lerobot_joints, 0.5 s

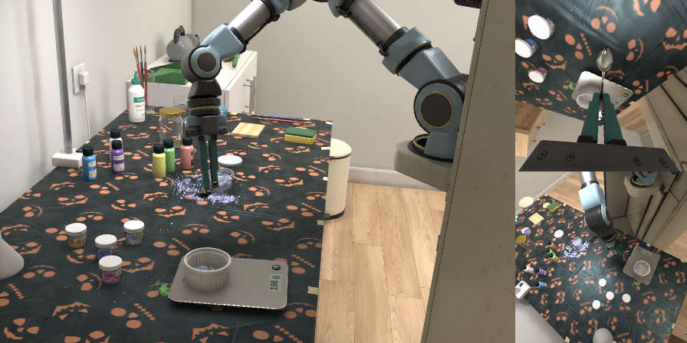R joints 80 52 59 106 -26 50 -85, 592 -371 161, 13 37 -92, -95 32 0, 7. Torso joints 661. Camera 1223 587 663, -57 -73 -38, -80 60 5
{"j1.pos": 80.2, "j2.pos": 51.7, "j3.pos": 59.2, "j4.pos": 105.8, "j5.pos": -26.3, "j6.pos": 50.5, "j7.pos": -84.7, "grip.pos": 8, "t1.pos": 661.1}

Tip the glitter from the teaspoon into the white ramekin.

{"j1.pos": 88.2, "j2.pos": 47.2, "j3.pos": 53.4, "j4.pos": 107.7, "j5.pos": -32.4, "j6.pos": 49.7, "j7.pos": -88.4, "grip.pos": 0, "t1.pos": 661.3}
